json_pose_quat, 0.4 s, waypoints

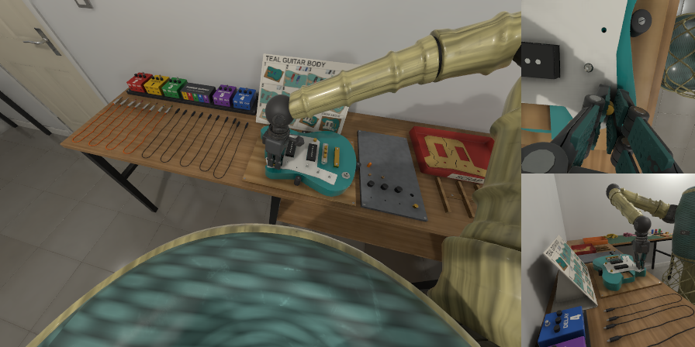R 566 5 79, 0 0 -100, -94 34 0, 9. Base. Head 7 55. Camera 122 8 636, 57 7 -82, 12 -99 0
{"arm": {"position": [0.566, 0.005, 0.079], "rotation": [0.001, -0.576, 0.817, 0.000], "gripper": 0.009}, "base": [0.000, 0.000, 0.000], "head": [0.119, 0.960]}

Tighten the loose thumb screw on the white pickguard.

{"arm": {"position": [0.567, 0.005, 0.080], "rotation": [0.001, -0.358, 0.934, 0.000], "gripper": 0.000}, "head": [0.119, 0.959]}
